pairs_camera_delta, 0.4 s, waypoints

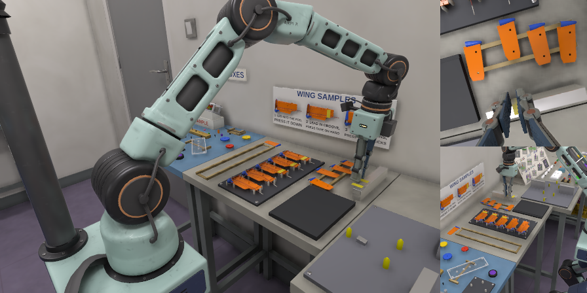R 377 72 753, 1 89 45, 75 -30 58, 12. Base. Camera 423, -7 -92 -38

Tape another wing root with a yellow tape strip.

position x=-15 y=-13 z=+2 rotation rx=+1.1 ry=+7.1 rz=+3.4 grip=-3 | base forward=+0 left=+0 turn_left=+0.0
